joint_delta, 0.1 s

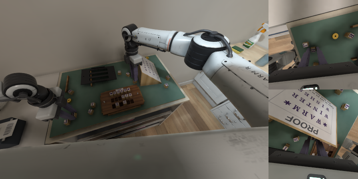R joints 86 1 -96 48 -85 92 -67, 537 -39 62, -15 -7 -99, -90 -40 17, 26. L joints 97 76 -115 130 -101 74 153, 322 311 39, 0 0 -100, 99 14 0, 29. Torso joints 354. Base. Head -5 56. Camera 141 -6 511, 56 -4 -83, -8 -100 0

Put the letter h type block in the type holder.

L500500500500500500500481
